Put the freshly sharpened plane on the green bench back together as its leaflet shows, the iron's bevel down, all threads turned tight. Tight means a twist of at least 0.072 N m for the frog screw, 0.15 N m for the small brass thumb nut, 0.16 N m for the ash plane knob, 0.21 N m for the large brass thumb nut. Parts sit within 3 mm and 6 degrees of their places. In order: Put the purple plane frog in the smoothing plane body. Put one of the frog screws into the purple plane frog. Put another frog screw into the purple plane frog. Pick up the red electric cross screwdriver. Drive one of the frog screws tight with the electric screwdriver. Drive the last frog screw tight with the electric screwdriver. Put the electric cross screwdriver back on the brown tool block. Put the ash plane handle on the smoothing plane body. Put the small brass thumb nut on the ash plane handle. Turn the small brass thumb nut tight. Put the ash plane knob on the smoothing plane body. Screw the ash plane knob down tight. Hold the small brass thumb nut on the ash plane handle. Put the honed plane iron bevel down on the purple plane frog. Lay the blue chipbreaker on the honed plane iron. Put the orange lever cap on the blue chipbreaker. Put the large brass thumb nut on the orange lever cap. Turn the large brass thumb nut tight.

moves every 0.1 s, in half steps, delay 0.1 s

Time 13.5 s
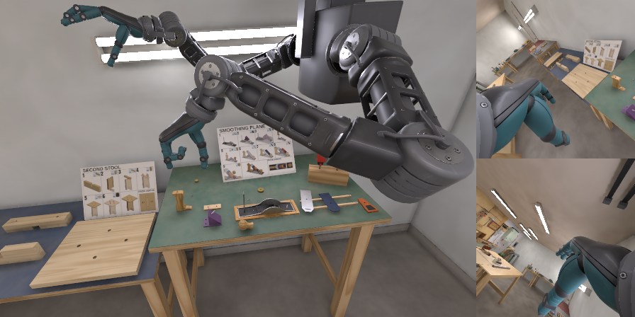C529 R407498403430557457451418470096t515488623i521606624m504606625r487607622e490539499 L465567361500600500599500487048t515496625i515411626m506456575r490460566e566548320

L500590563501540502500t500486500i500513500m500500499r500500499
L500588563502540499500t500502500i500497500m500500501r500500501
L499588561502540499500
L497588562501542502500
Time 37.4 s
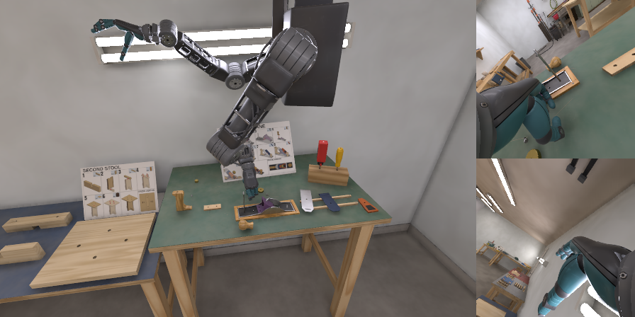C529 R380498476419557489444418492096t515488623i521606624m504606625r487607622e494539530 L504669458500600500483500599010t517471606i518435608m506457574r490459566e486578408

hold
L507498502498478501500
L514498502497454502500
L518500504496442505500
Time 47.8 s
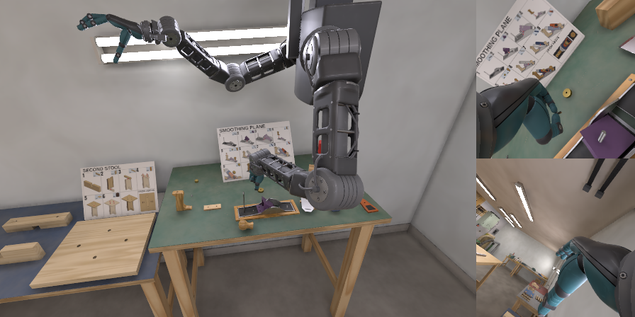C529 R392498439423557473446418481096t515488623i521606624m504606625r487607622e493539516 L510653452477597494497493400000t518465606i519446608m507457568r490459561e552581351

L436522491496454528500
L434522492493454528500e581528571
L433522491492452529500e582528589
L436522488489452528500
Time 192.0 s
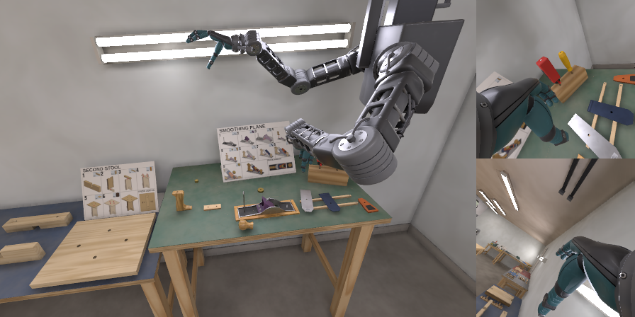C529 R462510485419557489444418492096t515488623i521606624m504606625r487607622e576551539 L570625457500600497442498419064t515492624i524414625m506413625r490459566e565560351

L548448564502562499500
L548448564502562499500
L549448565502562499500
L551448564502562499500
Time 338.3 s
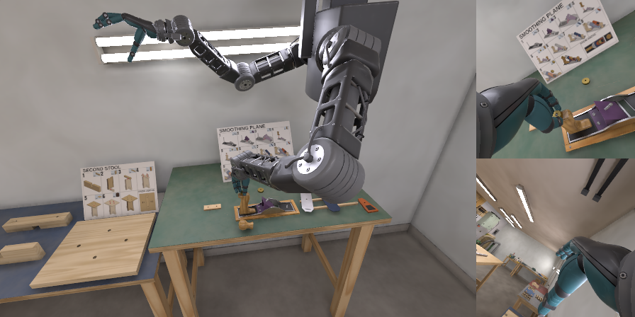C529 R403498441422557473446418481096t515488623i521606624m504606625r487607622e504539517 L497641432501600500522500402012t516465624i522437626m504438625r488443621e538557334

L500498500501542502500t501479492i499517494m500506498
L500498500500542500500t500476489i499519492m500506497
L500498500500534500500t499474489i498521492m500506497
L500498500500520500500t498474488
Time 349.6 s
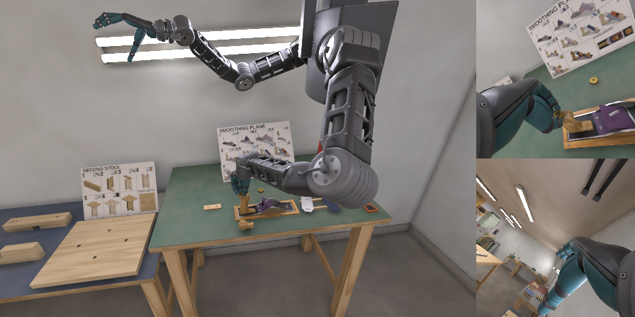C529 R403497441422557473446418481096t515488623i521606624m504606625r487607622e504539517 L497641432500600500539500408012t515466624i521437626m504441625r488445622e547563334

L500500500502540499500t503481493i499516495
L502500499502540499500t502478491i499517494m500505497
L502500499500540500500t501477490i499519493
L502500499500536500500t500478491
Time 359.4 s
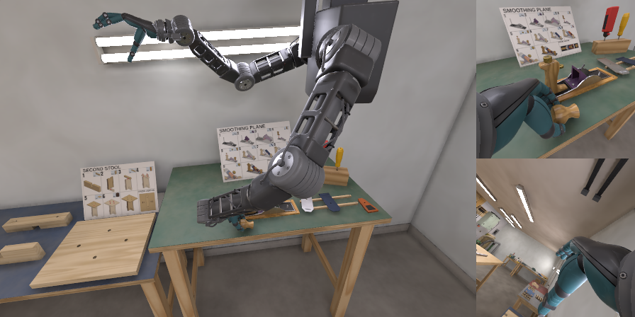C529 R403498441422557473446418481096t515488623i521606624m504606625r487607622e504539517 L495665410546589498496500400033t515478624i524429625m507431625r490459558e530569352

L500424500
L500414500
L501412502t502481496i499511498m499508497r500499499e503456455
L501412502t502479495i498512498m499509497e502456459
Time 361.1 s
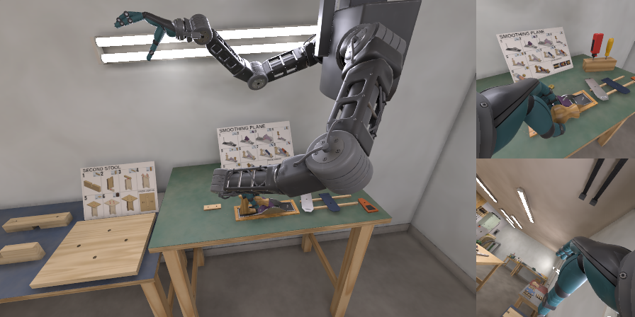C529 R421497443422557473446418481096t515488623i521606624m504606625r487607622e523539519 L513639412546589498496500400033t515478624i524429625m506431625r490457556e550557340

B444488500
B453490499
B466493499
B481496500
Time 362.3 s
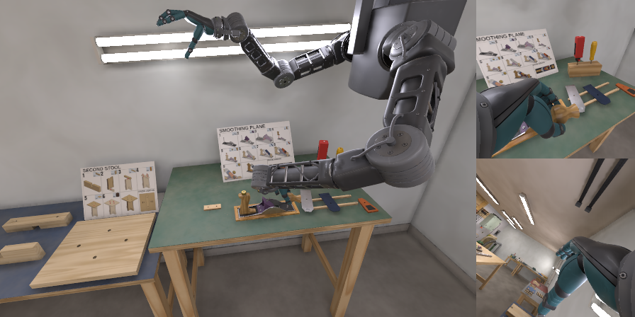C529 R450498446422557473446418481096t515488623i521606624m504606625r487607622e551539522 L541639416546589498496500400033t515478624i524429625m506431625r490457556e578557343

L513512518486484531500t502481495i498512497
L512512519487482532500t502479495i498513497m500509497
L510510520487482532500t502483496i498511497m500507497
L513510520488484531500t502482495i499512497
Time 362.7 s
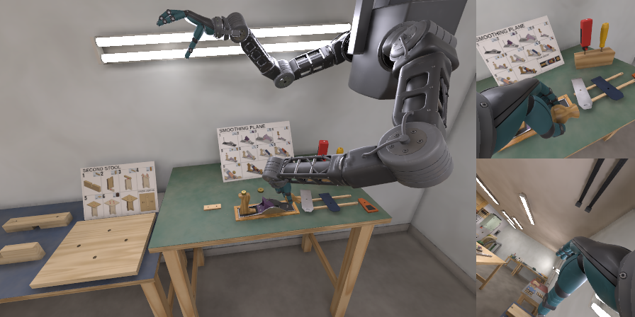C529 R450498446422557473446418481096t515488623i521606624m504606625r487607622e551539522 L542641419528596494507491401033t515478624i524429625m506431625r490457556e582554338

L513510520488484531500t501483496i499511498m500507498
L513512520487484532500t501480495i499512497m500507498
L511512522486484531500t501482496i498511497m500506498
L511514522486484531500
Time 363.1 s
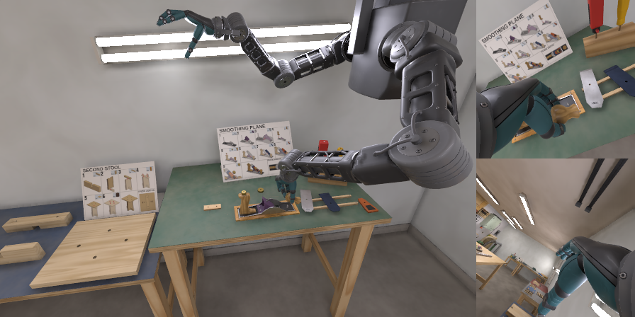C529 R450498446422557473446418481096t515488623i521606624m504606625r487607622e551539522 L544643423508599488521486403033t515478624i524429625m506431625r490457556e586553335

L510514523487484532500
L510514523487484532500t502481496m500507498
L508512521487484532500t502478494i499513497m500508497
L508514521487484532500t502476494i499514497m500509497
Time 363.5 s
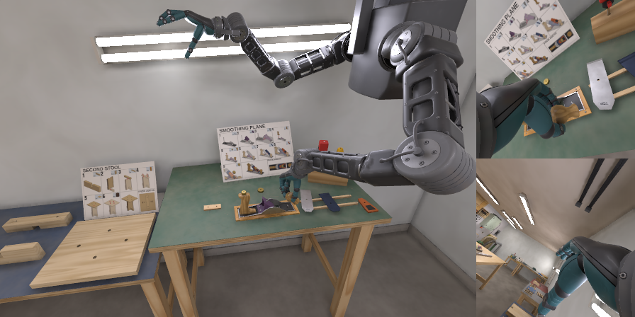C529 R450498446422557473446418481096t515488623i521606624m504606625r487607622e551539522 L545646427489597479535484408033t515478624i523429625m506432625r490457556e592559338

L510514520485484534500t502475493m500510497
L508516521485484534500i498515496
L507514520485484534500
L507516520485484534500
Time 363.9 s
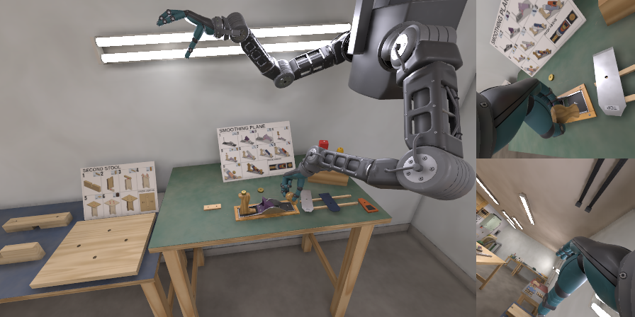C529 R450498446422557473446418481096t515488623i521606624m504606625r487607622e551539522 L546648431471590468550485414033t515478624i524429625m506432625r490457556e600569344

L508516521485484534500
L510516523486484531500
L508516521486484531500
L507516520486484531500t502479494i499513497m500508497
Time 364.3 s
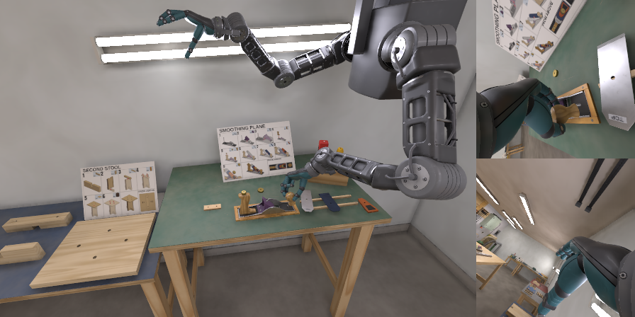C529 R450498446422557473446418481096t515488623i521606624m504606625r487607622e551539522 L548651435457578456562490422033t515478624i523429625m506432625r490457556e609579354

L509516518487486530500t501483496i499511498m500506498
L506512518488488527500
L504508512492490519500
L503504508496494511500
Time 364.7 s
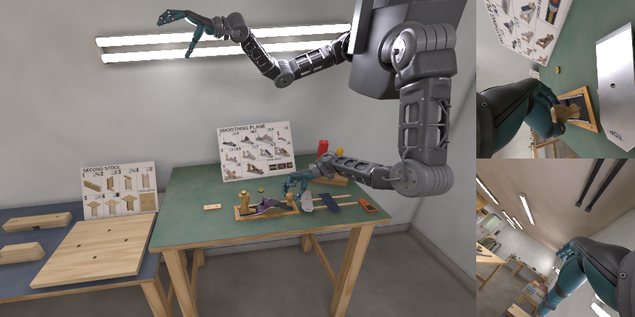C529 R450498446422557473446418481096t515488623i521606624m504606625r487607622e551539522 L549653438447564444571497430033t515478624i524429626m506431625r490457556e614586365

L501502502
hold
L498500501498500501500
hold
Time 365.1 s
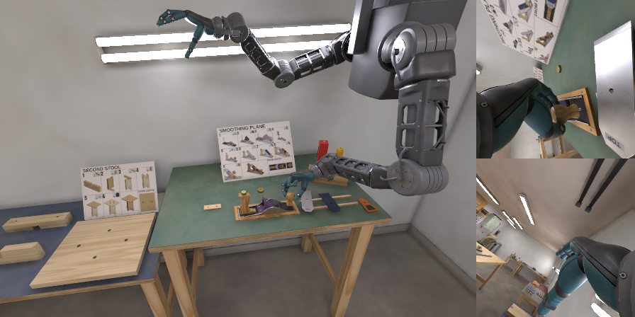C529 R450498446422557473446418481096t515488623i521606624m504606625r487607622e551539522 L549653439446561442573500432033t515478624i524429626m506431625r490457556e615587368

L500500500
hold
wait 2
L493502498503500500500
L489504496506500501500
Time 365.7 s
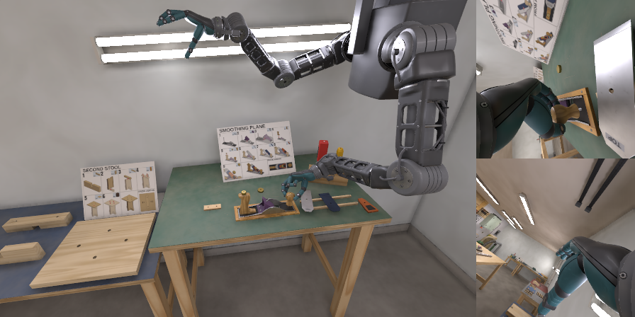C529 R450498446422557473446418481096t515488623i521606624m504606625r487607622e551539522 L549653439445560441573500432033t515478624i524429626m506431625r490457556e615587368

L489506496504500499500
L493506498e489498496
hold
L496502498
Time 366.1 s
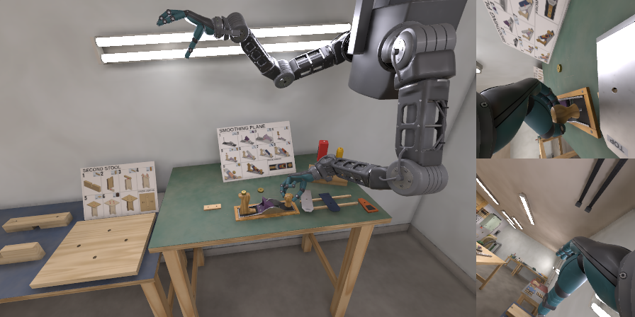C529 R450498446422557473446418481096t515488623i521606624m504606625r487607622e551539522 L547654438446562443573501432033t515478624i524429626m506431625r490457556e613587367

L499504498
L497504500
L500504500
L500504500
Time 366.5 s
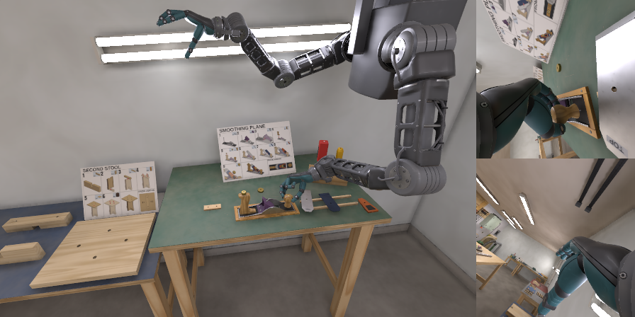C529 R450498446422557473446418481096t515488623i521606624m504606625r487607622e551539522 L547655438446561443573501432033t515478624i524429626m506431625r490457556e613587367

hold
hold
hold
L501502502500500503500
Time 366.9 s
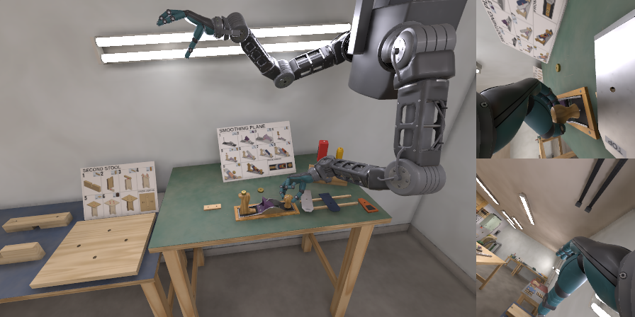C529 R450498446422557473446418481096t515488623i521606624m504606625r487607622e551539522 L547656438446561443573501432033t515478624i524429626m506431625r490457556e613587368

L503506500499500508500
L503508500497500510500
L503508500497500510500
L501506502497500510500
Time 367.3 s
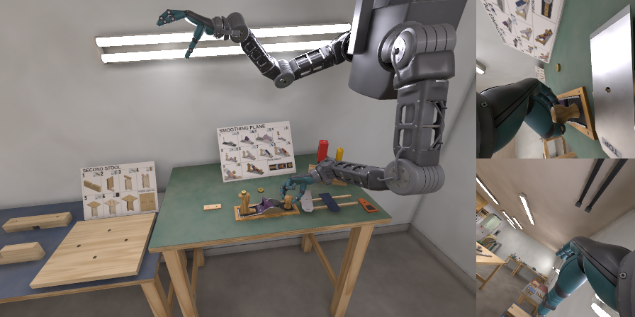C529 R450498446422557473446418481096t515488623i521606624m504606625r487607622e551539522 L547657438443558442573504432033t515478624i524429626m506431625r490457556e613587369

L503506500497500510500
L500504500
hold
hold
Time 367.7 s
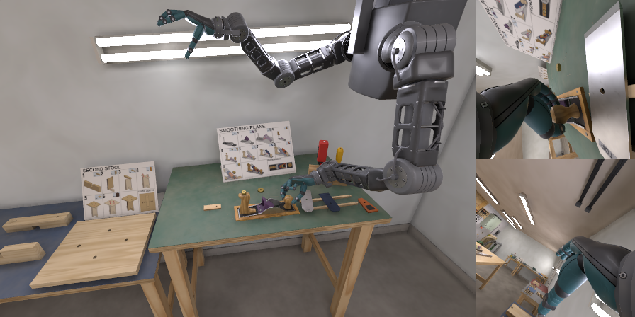C529 R450498446422557473446418481096t515488623i521606624m504606625r487607622e551539522 L547657439440554441573507432033t514478624i524429626m506431625r490457556e613588371

hold
Lt501491499i499506499m500504499
Lt501500500i500501500m500501500
Lt500502500i500498500m500498500
Lt500503500i500496500m500496500
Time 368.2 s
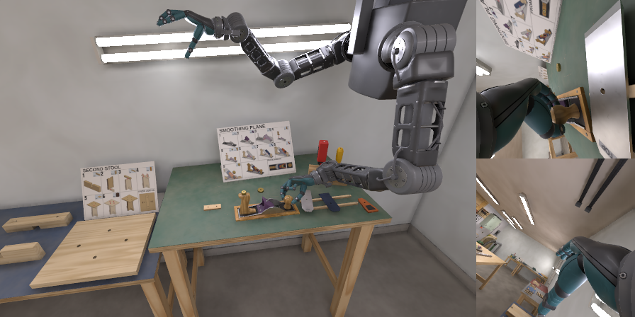C529 R450498446422557473446418481096t515488623i521606624m504606625r487607622e551539522 L547657439440554441573507432035t514479624i524428626m506431626r490457556e613588371

Lt500509500i500490500m500488500r500501502
L502500499t501507500i500491499m500488499r500501505
Li500495500m500493500r500501505
Li500499500m500499500r500501506
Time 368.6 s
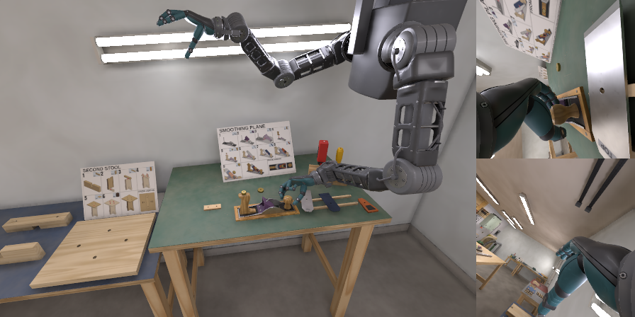C529 R450498446422557473446418481096t515488623i521606624m504606625r487607622e551539522 L547658438440554441573507432052t514486624i524419626m506420625r490458558e613588371

Li500501500r500501505
Lm500501500
Li500501500m500501500r500501502
hold
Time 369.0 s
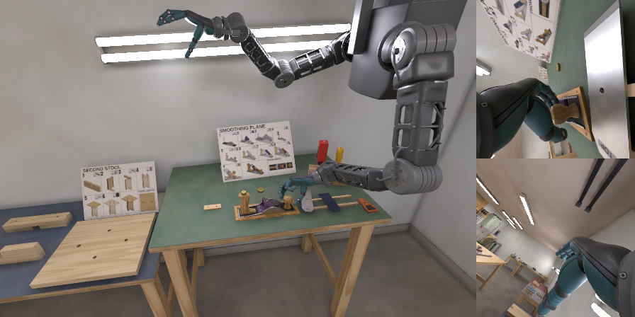C529 R450498446422557473446418481096t515488623i521606624m504606625r487607622e551539522 L547658438440554441573507432054t515487624i524419625m506419625r490460566e613588371

hold
L500472500
L500442500
L500426500
L498430501
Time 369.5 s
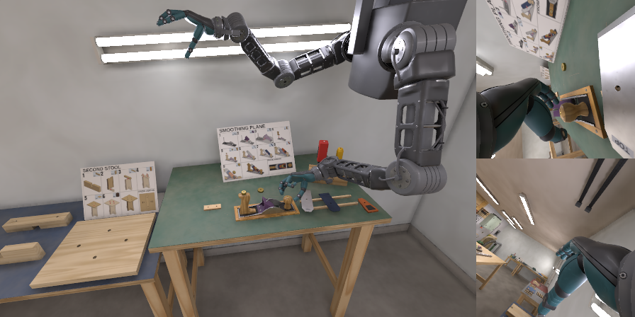C529 R450497446422557473446418481096t515488623i521606624m504606625r487607622e551539522 L547650438440554441573507432053t515487624i524419625m506419625r490460566e614587368

L500454503
L500482500
hold
hold
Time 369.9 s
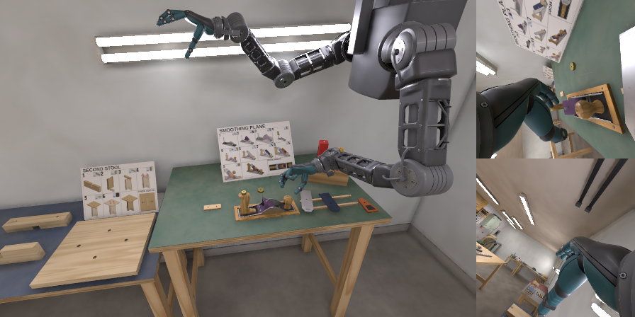C529 R450498446422557473446418481096t515488623i521606624m504606625r487607622e551539522 L547643438440554441573507432053t515487624i524419625m506419625r490460566e615586365

R500504500 L500504500
R500518500e500518500 L500518500e493518498
R500536500e500536500 L500534500e493536498
R500550500e500548500 L500548500e496548498
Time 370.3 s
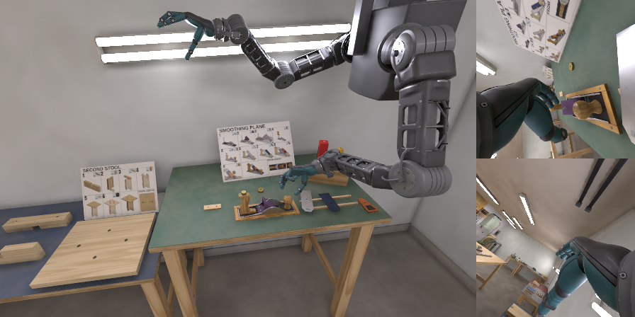C529 R450500446422557473446418481096t515488623i521606624m504606625r487607622e551540522 L547645438440554441573507432053t515487624i524419625m506419625r490460566e614587365

R500546500e500546500 L501548502e500546500
R500540500e500542500 L500542500e500544500
R500526500e499528498 L500526500e500530497
hold
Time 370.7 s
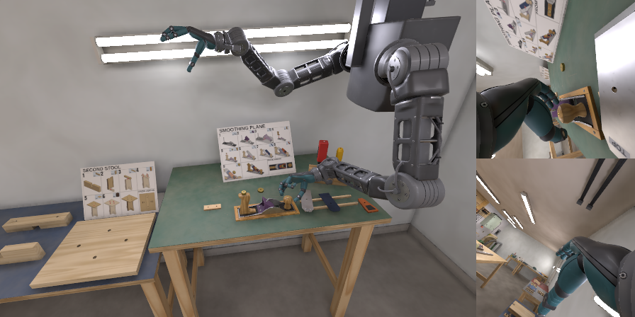C529 R450509446422557473446418481096t515488623i521606624m504606625r487607622e551549522 L547654438440554441573507432053t515487624i524419625m506419625r490460566e614596365

L500500500
hold
hold
hold
L497502500517486492500
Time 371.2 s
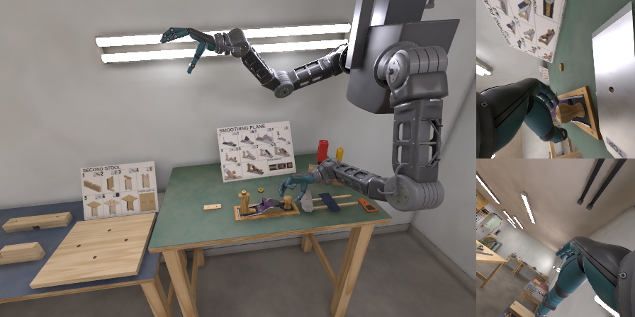C529 R450509446422557473446418481096t515488623i521606624m504606625r487607622e551551522 L547654438440554441573507432053t515487624i524419625m506419625r490460566e614598365

L494502499535472486500
L494500499544464482500
L496500498544464482500
L496502498546462481500
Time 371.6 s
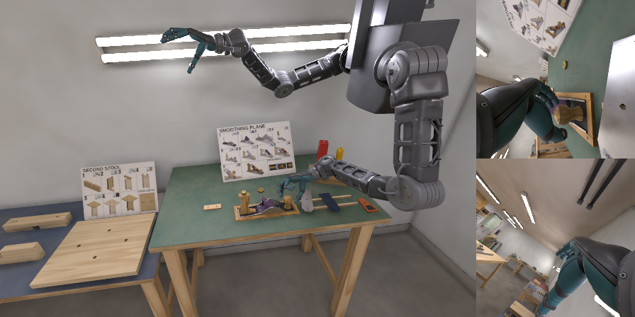C529 R450510446422557473446418481096t515488623i521606624m504606625r487607622e551551522 L547655438453569445583512445053t515487624i524419625m506419625r490460566e616598366

L496502498547462482500
L495502496545464483500
L496502495544464482500
L495502496544464482500
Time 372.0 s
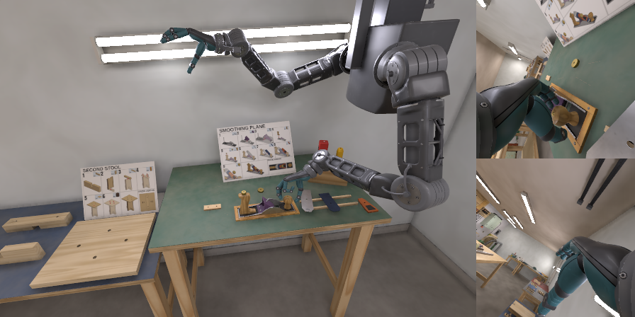C529 R450510446422557473446418481096t515488623i521606624m504606625r487607622e551551522 L547657438476589462595514473053t515487624i524419625m506419625r490460566e620598367

L495504496544464482500e514496495
L496504495541466484500
L496504495536470485500
L500504497526480491500
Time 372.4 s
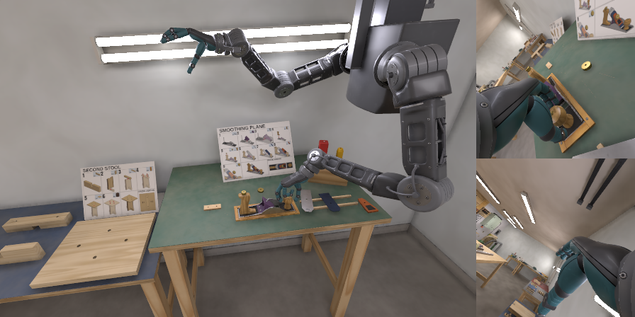C529 R450509446422557473446418481096t515488623i521606624m504606625r487607622e551551522 L547658438494599487600506501053t515487624i524419625m506419625r490460566e623598366

L499500498514488495500
L499500498506494498500
hold
hold
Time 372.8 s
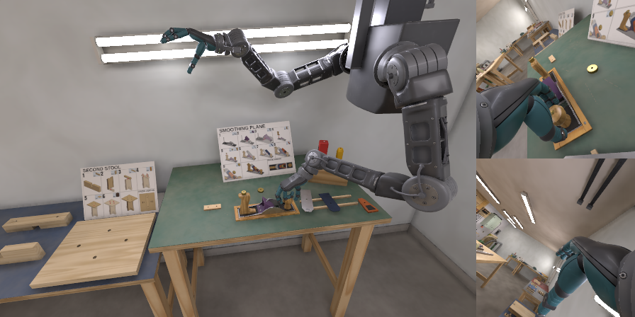C529 R450510446422557473446418481096t515488623i521606624m504606625r487607622e551551522 L547658438500600500599500512053t515487624i524419625m506419625r490460566e625597366

hold
hold
Lt500488500i500512500m500512500
L500500500498502501500
Lt500489500i500511500m500511500
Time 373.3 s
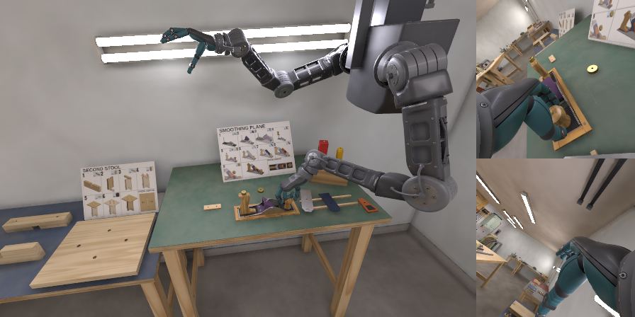C529 R450510446422557473446418481096t515488623i521606624m504606625r487607622e551551522 L547659438500600500599500512041t515481624i524426626m506426626r490460566e625597366

L500502497t500501500i500501500m500502500
Lt500497499i500502499m500503498
Lt501492498i499504499m500504498r500499498
Lt501489498i499506499m500506498r500500497
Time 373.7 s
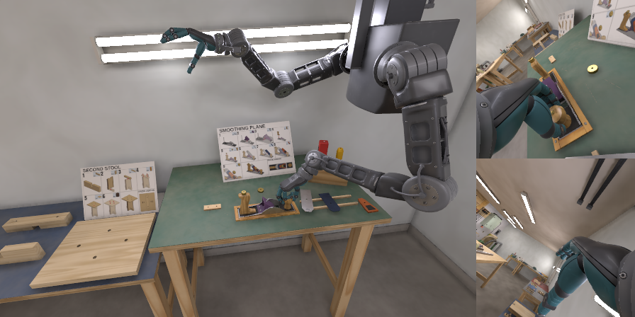C529 R450510446422557473446418481096t515488623i521606624m504606625r487607622e551551522 L547659438499600500599501511035t515479624i524429625m506429626r490460566e625597366

L499500498498508501500t500490498
L499500498500546500500t500489498i499507499m500507498r500500497
L499498498500588500500r500500497e433448401
L500498497500612500500
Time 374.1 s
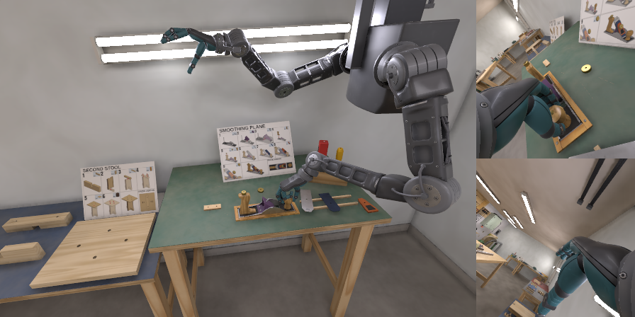C529 R450510446422557473446418481096t515488623i521606624m504606625r487607622e551551522 L547659438499600499600501491033t515478624i524430626m506429625r490460562e623596362

L499498498502616499500r500499497
L499498498500608497500
L498498497500600497500
L499498498502592499500t499489498r500499498
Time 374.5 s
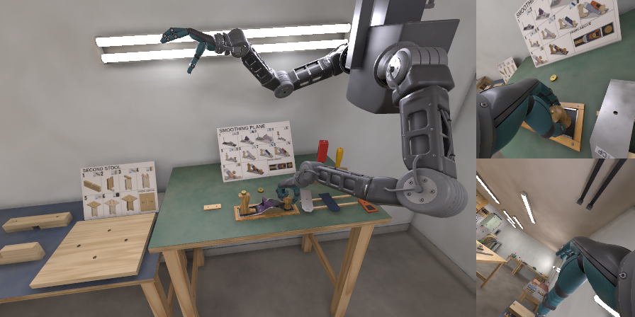C529 R450510446422557473446418481096t515488623i521606624m504606625r487607622e551551522 L546659438499600498565500424033t516478624i524430626m507429625r490459558e603581343

L498498497503582498500
L496496498503576498500
L496498498500576497500r500499499e412456516
L496498498499580498500
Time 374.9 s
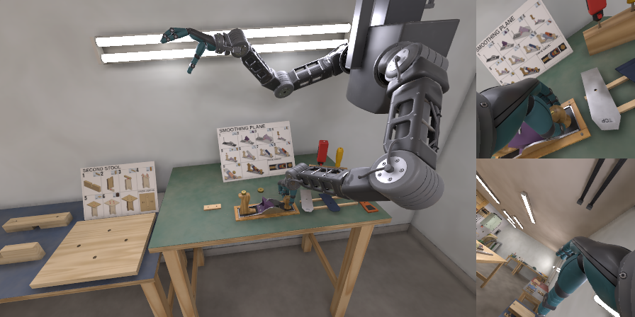C529 R450510446422557473446418481096t515488623i521606624m504606625r487607622e551551522 L547659438499600499513500401033t516478624i524430626m507429625r490458557e583570340

L496496501500584500500
L497496502502594499500
L497498502502606499500
L498498504500616497500e433510578
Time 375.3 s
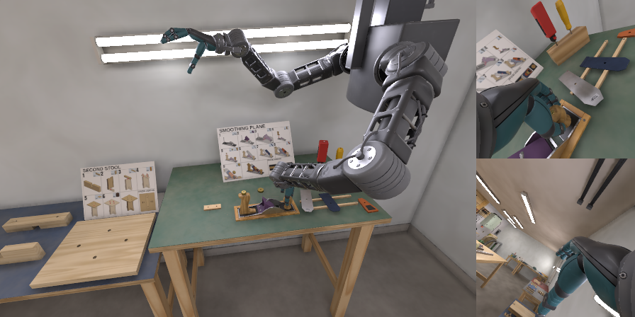C529 R450510446422557473446418481096t515488623i521606624m504606625r487607622e551551522 L546659438498600499454499411033t516477624i524430626m507429625r490457556e571567347

L500498503500620497500
L500496503499620498500
L501498504500620500500e441500592
L501498504500620500500
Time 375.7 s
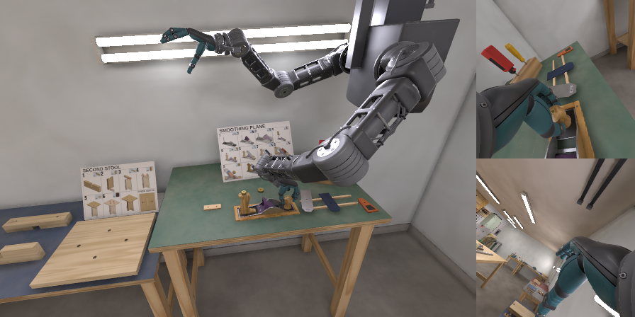C529 R450510446422557473446418481096t515488623i521606624m504606625r487607622e551551522 L546659438499600500404499473033t516478624i524430626m507429625r490457556e559569362

L502498503499620498500
L504498502499620498500e460486583
L504498502499620498500e461474577
L504498502499592498500
